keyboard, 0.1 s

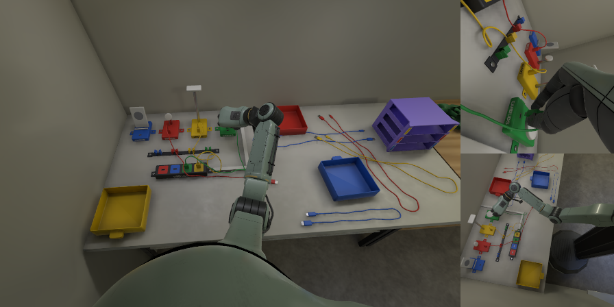R -13 660 681, -11 80 59, -98 -19 8, 1, tips 18 41 150, 21 68 152, 8 53 78, -14 51 69. Base. Head -17 51. Camera 720, 0 78 62, 100 0 0

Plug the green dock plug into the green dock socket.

> d1 f1 i2 j1 x1
